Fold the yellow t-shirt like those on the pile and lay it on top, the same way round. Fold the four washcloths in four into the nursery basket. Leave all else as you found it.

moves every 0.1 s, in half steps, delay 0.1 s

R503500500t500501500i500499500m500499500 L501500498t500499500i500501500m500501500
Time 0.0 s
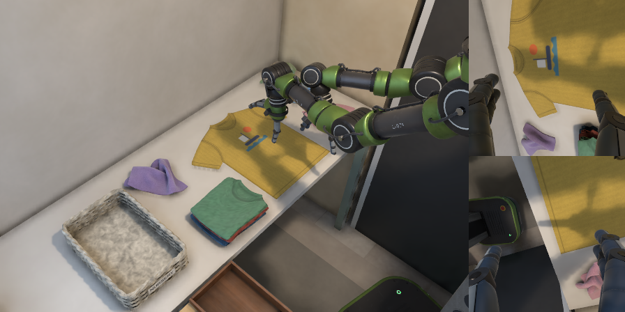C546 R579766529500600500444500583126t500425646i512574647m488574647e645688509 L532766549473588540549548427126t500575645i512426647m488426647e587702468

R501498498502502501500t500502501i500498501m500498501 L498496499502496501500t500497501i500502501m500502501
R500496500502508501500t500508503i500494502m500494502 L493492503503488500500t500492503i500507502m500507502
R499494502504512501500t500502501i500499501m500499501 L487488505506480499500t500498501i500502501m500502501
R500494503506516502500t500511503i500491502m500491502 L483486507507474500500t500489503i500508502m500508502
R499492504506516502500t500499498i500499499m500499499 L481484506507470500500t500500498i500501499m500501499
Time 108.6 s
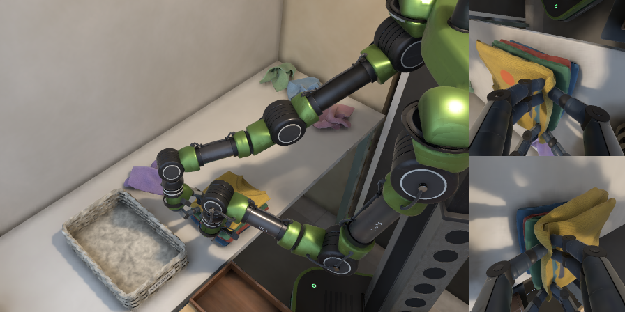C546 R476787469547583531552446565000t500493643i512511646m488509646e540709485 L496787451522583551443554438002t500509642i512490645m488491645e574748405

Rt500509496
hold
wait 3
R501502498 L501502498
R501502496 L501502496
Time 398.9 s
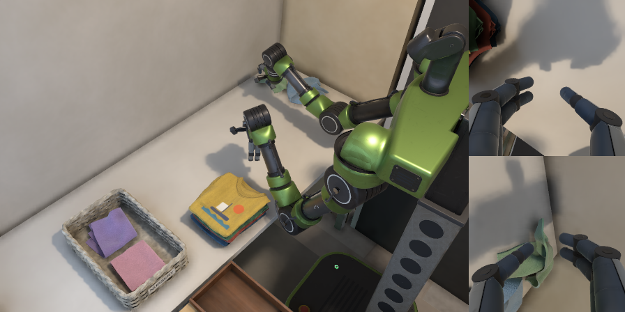C546 R539789652478562575457425550035t500473646i512525647m488525647e601773563 L523787533500600500497500600037t500527646i512473647m488473647e557793465

hold
hold
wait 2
R502500501499502502500
R500502503494504501500
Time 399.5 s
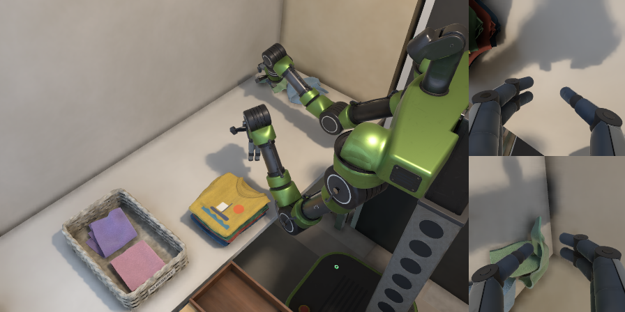C546 R540788653477561576453425546036t500473646i512526647m488526647e602773563 L523787533500600500497500600037t500527646i512473647m488473647e557793465

R499504504490508503500
R500506507485512504500
R499506509481514506500
R499506512479516505500
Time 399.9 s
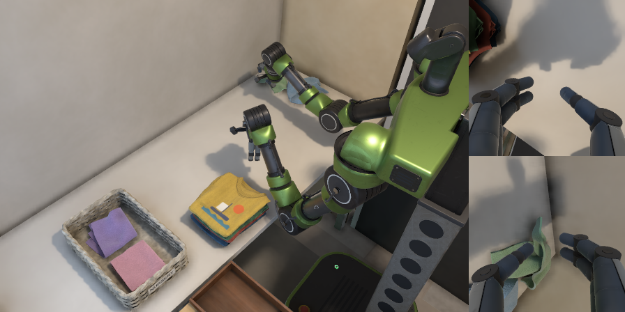C546 R540789654479564574455426551036t500473646i512526647m488526647e601771565 L523787533500600500497500600037t500527646i512473647m488473647e557793465

R499508512478516507500
R498510513477516506500
R498512513477516506500
R498512513477518506500t500501500
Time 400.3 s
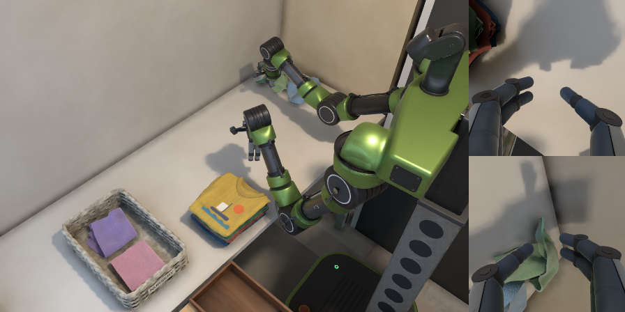C546 R539790656483571568462431562036t500473646i512526647m488526647e599765569 L523787533500600500497500600037t500527646i512473647m488473647e557793465

R498514513477518506500
R498516513478516504500
R498516513480514503500
R498516513483510503500
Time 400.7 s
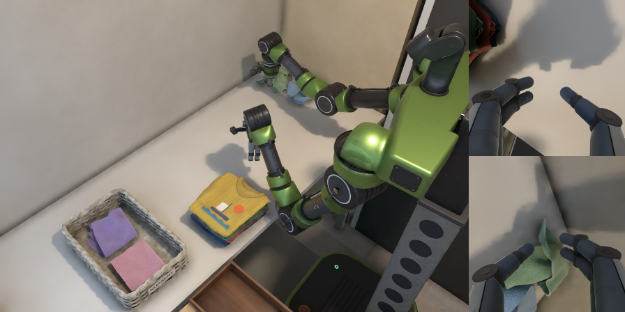C546 R539793658487579560470439573035t500473646i512526647m488526647e597758575 L523787533500600500497500600037t500527646i512473647m488473647e557793465

R499518512488508504500
R499518512490506503500
R499520512
R498520513494502501500
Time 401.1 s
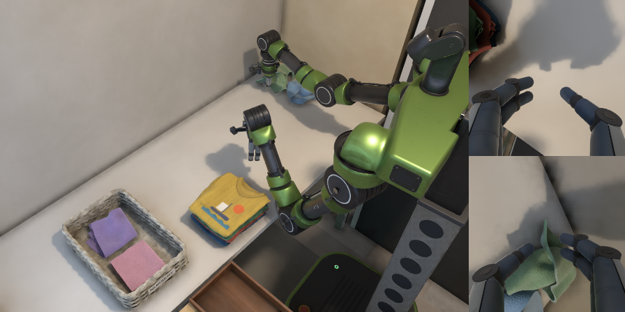C546 R538796660489583555475444579035t500474646i512526647m488526647e596752579 L523787533500600500497500600037t500527646i512473647m488473647e557793465

R498522513497502500500
R500522514497502500500
R499520512497502500500
R500518510
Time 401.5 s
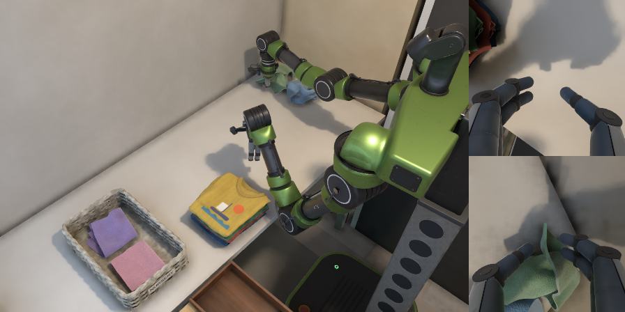C546 R538799662490584553476446581035t500474646i512526647m488526647e595747581 L523787533500600500497500600037t500527646i512473647m488473647e557793465

R500514507
hold
R502506501
hold
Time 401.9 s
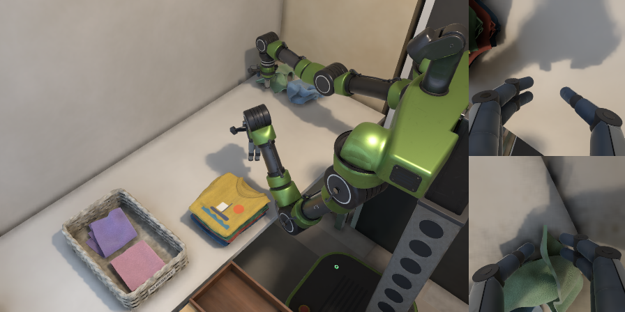C546 R538802664490585552477447582035t500474646i512526647m488526647e595742583 L523787533500600500497500600037t500527646i512473647m488473647e557793465

hold
R501502498t500499500
hold
Rt500498500
Rt500499500i500499500m500499500
Rt500504499i500496499m500496499
Rt500509498i500493498m500492498
Rt500513496i500490497m500489497
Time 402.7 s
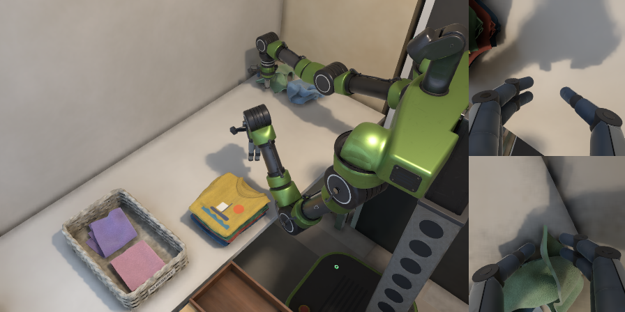C546 R538802664490585552477447582032t500475645i512525647m488525647e594742583 L523787533500600500497500600037t500527646i512473647m488473647e557793465

Rt500498501i500500501m500501500
Rt500497502i500502501m500502501
Rt500494503i500503502
R501500498t500500501i500499500
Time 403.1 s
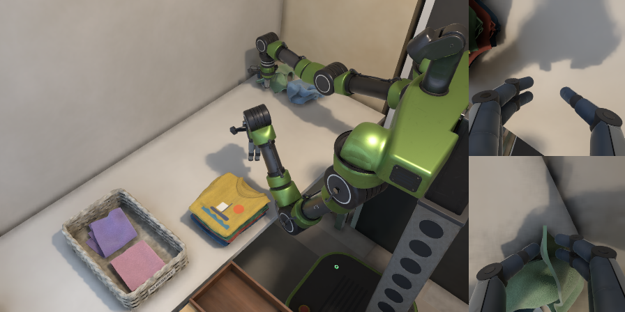C546 R538802664490585552477447582023t500480644i512520646m488520646e594742583 L523787533500600500497500600037t500527646i512473647m488473647e557793465

Rt500507498i500494499m500495499
Rt500503499i500498500m500499500
Rt500508497i500494498m500494498
Rt500500501i500500501m500500501
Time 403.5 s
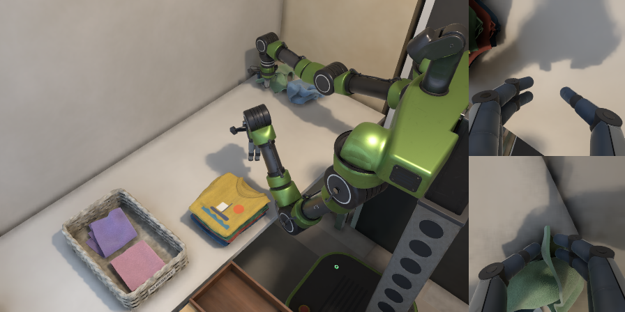C546 R538802664490585552477447582015t500485644i512516645m488517645e594742583 L523787533500600500497500600037t500527646i512473647m488473647e557793465

Rt500505499i500496499m500496499
Rt500498501i500501501m500501501
Rt500505499i500495499m500495499
Rt500498502i500499501m500499501
Rt500501500i500499500m500499500
Rt500508497i500493498m500494498
Rt500519491i500485494m500486494
Rt500520489i500483493m500484493
Rt500513493i500488495m500489496
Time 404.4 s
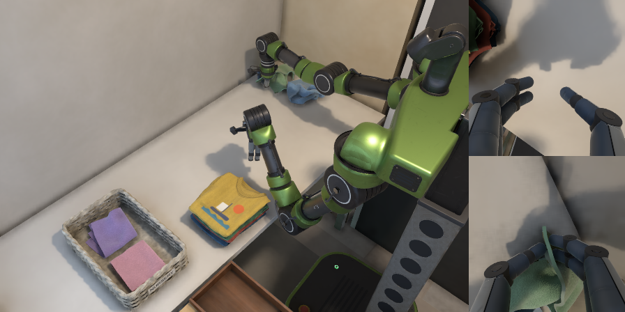C546 R538802664490585552477447582000t500494642i512509644m488510644e594742583 L523787533500600500497500600037t500527646i512473647m488473647e557793465

Rm500490496
Rt500514493i500487495m500489496
Rt500518490i500484493m500486494
R502500497t500520488i500482492m500484493
Rt500521487i500482491m500483492
Rt500521487i500482491
Rt500522487m500483492
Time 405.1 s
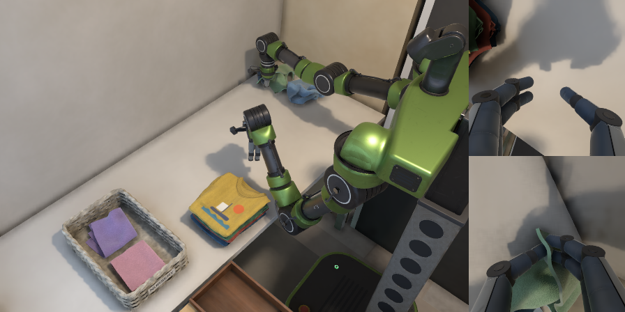C546 R538802664490585552477447582000t500495641i512507644m488507643e595742583 L523787533500600500497500600037t500527646i512473647m488473647e557793465

hold
Ri500482491
Ri500481490
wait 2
R501496498 L501498498
R501490498e499484502 L501490498e501490498
R501476498e499472502 L501478498e501478498
R501462498e499458502 L501464498e501462498
R502448497e499448502 L501450498e500452500
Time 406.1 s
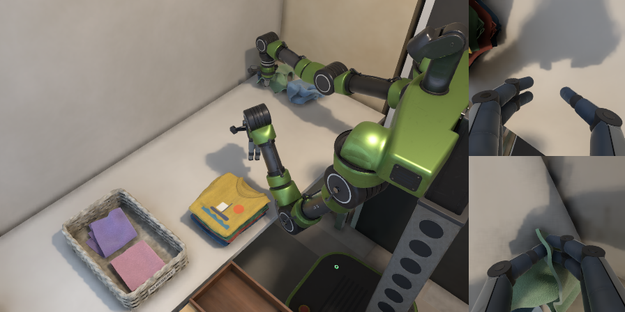C546 R538801664490585552477447582000t500495642i512507644m488507644e595741583 L523786533500600500497500600037t500527646i512473647m488473647e557792465

R502436497e499442502 L501438498e498442503
R502428497e500438500 L501428498e495436507
R501428498e499436502 L501428498e497434505
R501432498e499434502 L501432498e498436503
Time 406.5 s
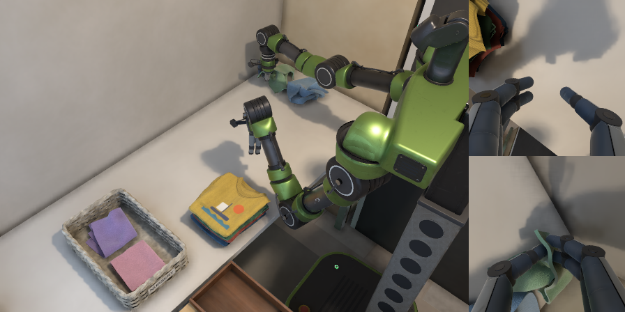C546 R538793664490585552477447582000t500495642i512507644m488507644e595733583 L523778533500600500497500600037t500527646i512473647m488473647e557783465

R501436498e499434502 L501436498e497438500
R501436498e499436502 L501438498e498440499
R502440497e499438502 L501440498e498440499
R502440497e499436502 L501440498e500440497
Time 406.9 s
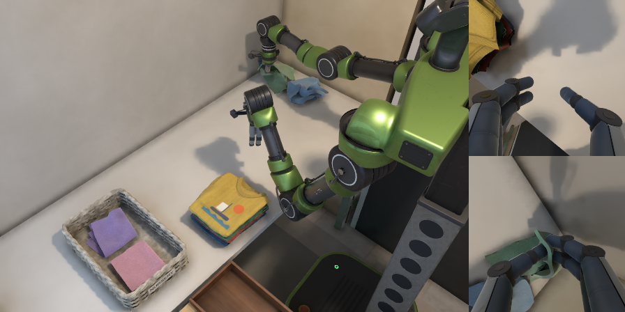C546 R538782664490585552477447582000t500495642i512507644m488507644e595724583 L523767533500600500497500600037t500527646i512473647m488473647e557774466

R502436497e500436500 L501438498e498438499
R501434498e499434502 L501436498e498438499
R501436498e499434502 L501438498e498438499
R501438498e499434502 L501438498e498440499
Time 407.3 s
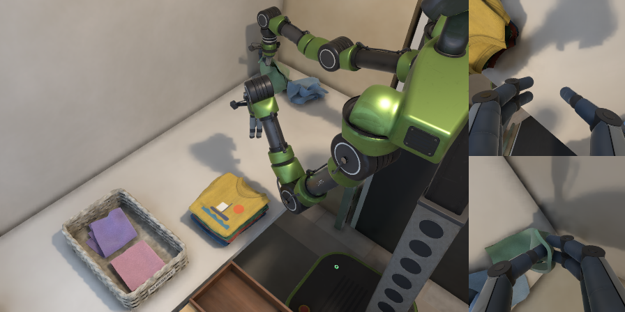C546 R538773664490585552477447582000t500495642i512507644m488507644e595715583 L523758533500600500497500600037t500527646i512473647m488473647e557764466

R502438497e499436502 L501440498e498440499
R502438497e499436502 L501440498e498440499
R502438497e500436500 L501438498e498440499
R502438497e499436502 L501438498e498440499
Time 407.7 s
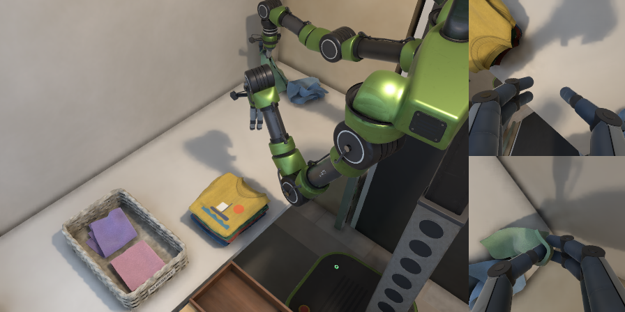C546 R538764664490585552477447582000t500495642i512507644m488507644e595705583 L523749533500600500497500600037t500527646i512473647m488473647e557755466

R501440498e499436502 L500440497e500440497
R501446498e499436502 L500448497e502442494
R501456498e499440502 L501458498e504450491
R501470496e499456502 L501474498e505466493
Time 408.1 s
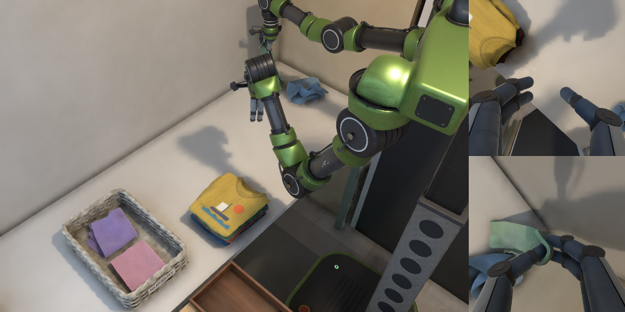C546 R538755664490585552477447582000t500495642i512507644m488507644e595696583 L523740533500600500497500600037t500527646i512473647m488473647e557746466

hold
hold
hold
R501498498
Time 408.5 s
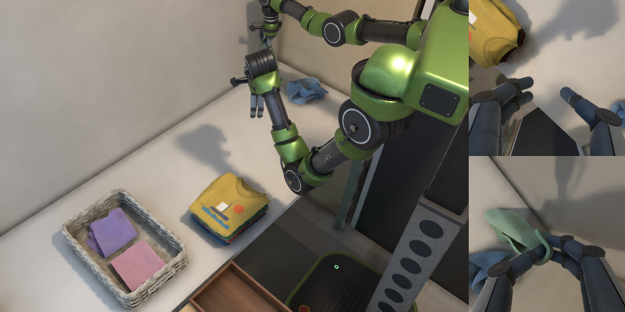C546 R538751664490585552477447582000t500495642i512507644m488507644e594691583 L523736533500600500497500600037t500527646i512473647m488473647e557741465

hold
L502498497
hold
hold
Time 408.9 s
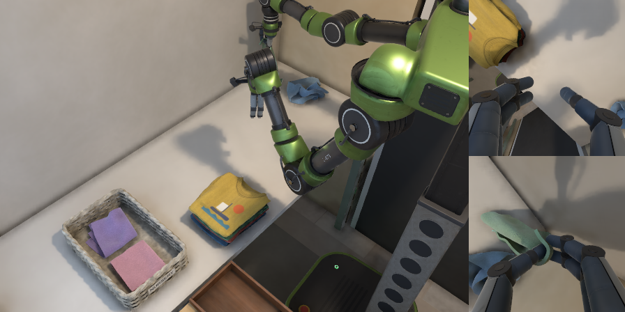C546 R538751664490585552477447582000t500495642i512507644m488507644e594691583 L523736533500600500497500600037t500527646i512473647m488473647e557741465

hold
hold
hold
hold
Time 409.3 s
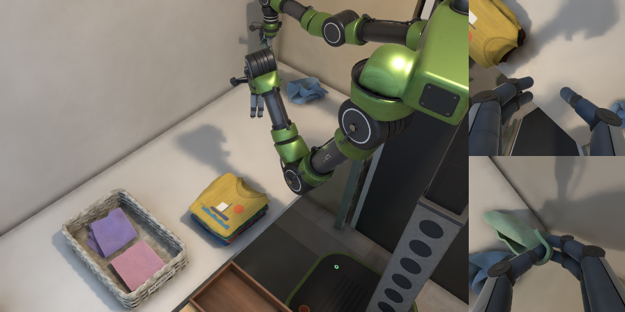C546 R538751664490585552477447582000t500495642i512507644m488507644e594691583 L523736533500600500497500600037t500527646i512473647m488473647e557741465

hold
hold
hold
hold
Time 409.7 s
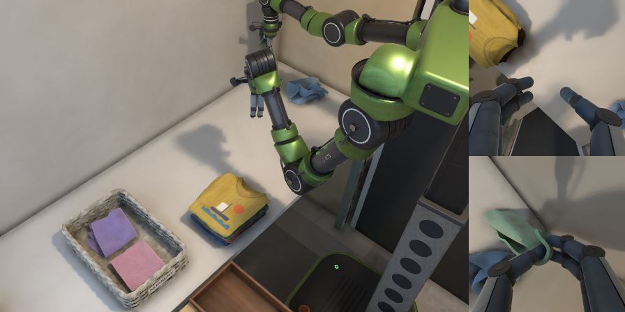C546 R538751664490585552477447582000t500495642i512507644m488507644e594691583 L523736533500600500497500600037t500527646i512473647m488473647e557741465

hold
hold
hold
hold
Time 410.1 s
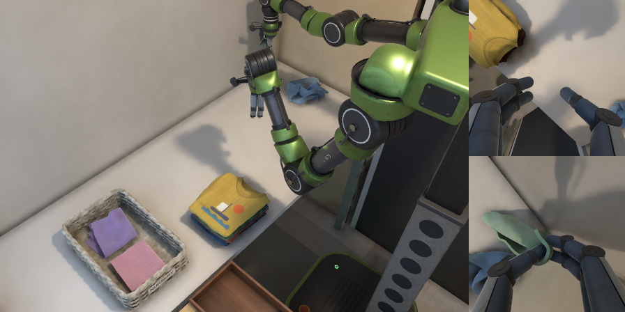C546 R538751664490585552477447582000t500495642i512507644m488507644e594691583 L523736533500600500497500600037t500527646i512473647m488473647e557741465

hold
hold
hold
hold
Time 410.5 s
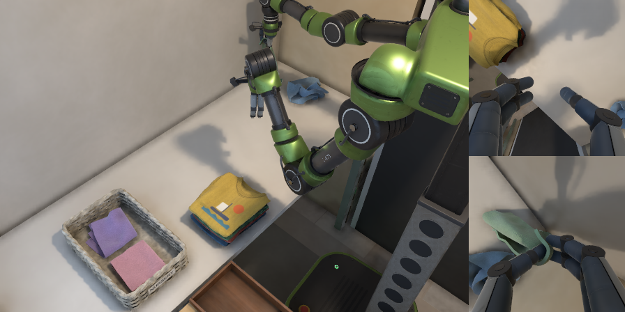C546 R538751664490585552477447582000t500495642i512507644m488507644e594691583 L523736533500600500497500600037t500527646i512473647m488473647e557741465

hold
hold
hold
hold
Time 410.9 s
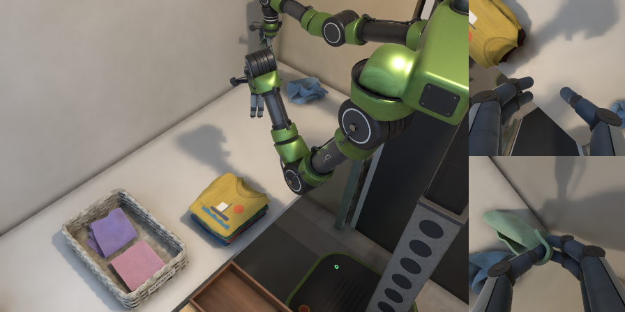C546 R538751664490585552477447582000t500495642i512507644m488507644e594691583 L523736533500600500497500600037t500527646i512473647m488473647e557741465

hold
hold
hold
hold
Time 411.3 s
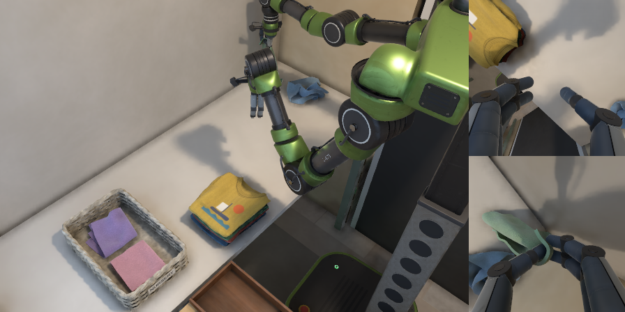C546 R538751664490585552477447582000t500495642i512507644m488507644e594691583 L523736533500600500497500600037t500527646i512473647m488473647e557741465

hold
hold
hold
hold
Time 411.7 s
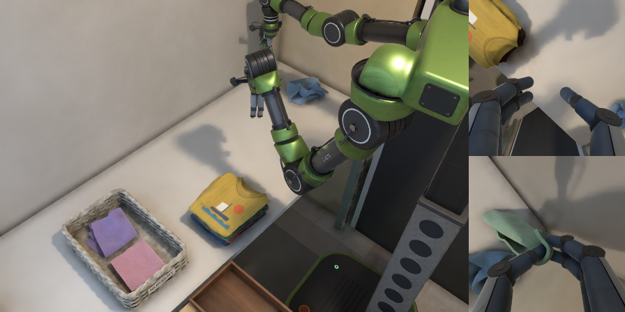C546 R538751664490585552477447582000t500495642i512507644m488507644e594691583 L523736533500600500497500600037t500527646i512473647m488473647e557741465

hold
hold
hold
hold
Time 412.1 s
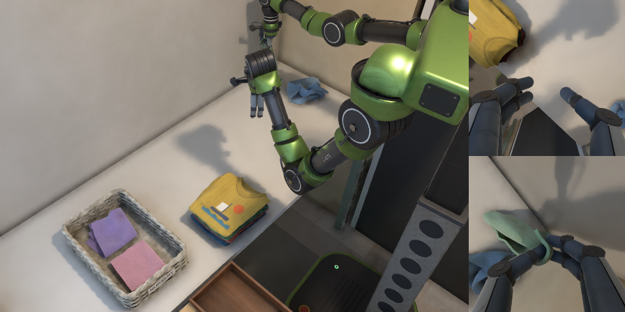C546 R538751664490585552477447582000t500495642i512507644m488507644e594691583 L523736533500600500497500600037t500527646i512473647m488473647e557741465

hold
hold
hold
hold
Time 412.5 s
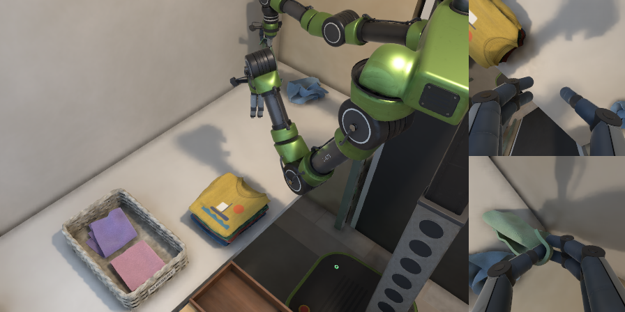C546 R538751664490585552477447582000t500495642i512507644m488507644e594691583 L523736533500600500497500600037t500527646i512473647m488473647e557741465

R501492496500508503500
R499486494501514506500 L502504497
R497480493503522507500 L502508497502502501500
R496478492503526510500 L502512494
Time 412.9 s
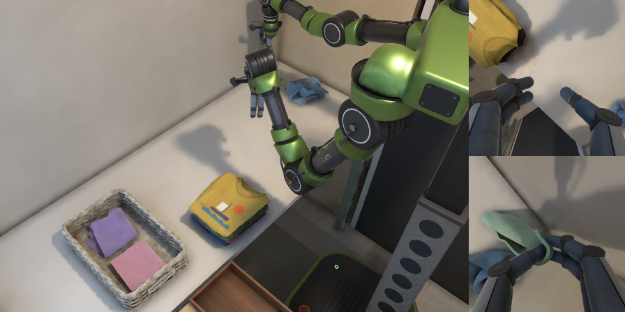C546 R538751664491585553479447582000t500495642i512507644m488507644e595692583 L523736533500600500497500600037t500527646i512473647m488473647e557741465

R494474491505528511500 L503516492500504500500
R495472489504530512500 L503520492
R496470485504532512500 L505524493500504500500
R497468483502536514500 L506528492501504498500
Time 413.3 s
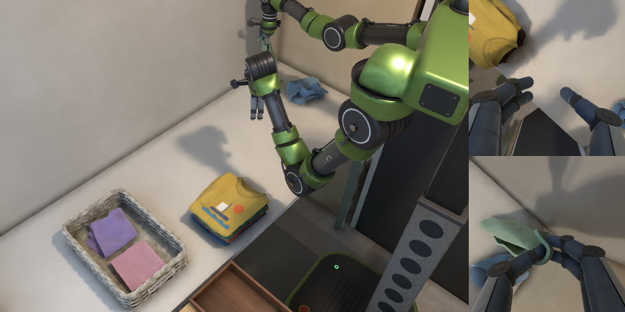C546 R537747663494583555494445583000t500495642i512507644m488507644e595695581 L523738532500600500498500600037t500527646i512473647m488473647e558742463

R496468478501538516500 L507532490503506500500
R498466474500538514500 L506536487500506500500
R500466468498538516500 L505536489502506501500
R501466464498540516500 L505538489500506500500
